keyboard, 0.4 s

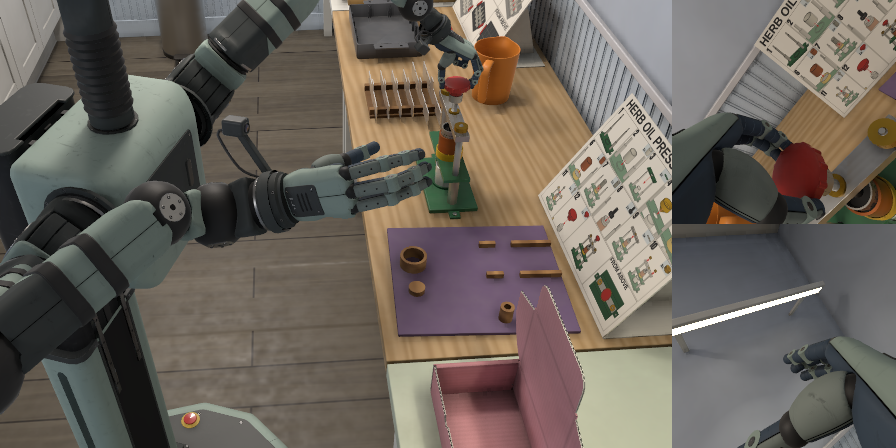R 54 428 602, 87 -11 48, 40 -42 -81, 81, tips 13 -10 103, 18 89 104, 3 90 105, -11 90 102. L 249 762 1328, 2 100 1, -100 2 -7, 46, tips 13 -7 104, 20 -66 105, 5 -66 105, -8 -36 47. Base. Camera 1032, -1 65 76, 100 1 0

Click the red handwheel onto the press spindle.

R> s1 L> f7 s1 x15
